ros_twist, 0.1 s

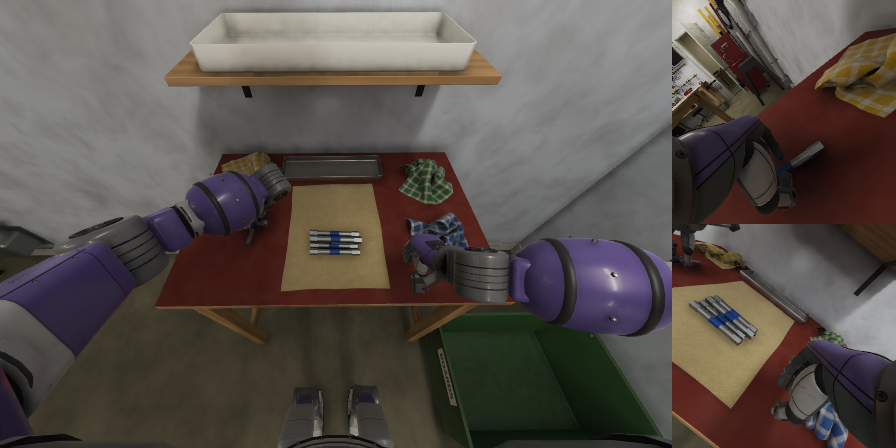R 333 -185 63, 0 0 -100, 99 10 0, 24, tips 15 27 125, 21 66 125, 4 66 125, -13 66 121. L 493 252 6, 0 0 -100, -4 -100 0, 11, tips 18 -28 106, 17 -66 108, 6 -44 74, -10 -40 66. Base. Head 0 54. Camera 98 0 568, 58 0 -81, 0 -100 0

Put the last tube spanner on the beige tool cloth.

right_twist: {linear: {x: 0.000, y: 0.000, z: 0.000}, angular: {x: 0.00, y: 0.00, z: 0.00}}
right_gripper: {position: 0.024}
right_thumb: {thumb_x: 0.000, thumb_y: 0.000, thumb_z: 0.000}
right_index: {index_x: 0.000, index_y: 0.000, index_z: 0.000}
right_middle: {middle_x: 0.000, middle_y: 0.000, middle_z: 0.000}
right_ring: {ring_x: 0.000, ring_y: 0.000, ring_z: 0.000}
left_twist: {linear: {x: 0.000, y: 0.003, z: -0.026}, angular: {x: 0.00, y: 0.00, z: 0.00}}
left_gripper: {position: 0.012}
left_thumb: {thumb_x: 0.000, thumb_y: 0.000, thumb_z: 0.000}
left_index: {index_x: 0.000, index_y: 0.000, index_z: 0.000}
left_middle: {middle_x: 0.000, middle_y: 0.000, middle_z: 0.000}
left_ring: {ring_x: 0.000, ring_y: 0.000, ring_z: 0.000}
cmd_vel: {linear: {x: 0.000, y: 0.000}, angular: {z: 0.00}}
head: {pan: 0.00, tilt: 0.00}
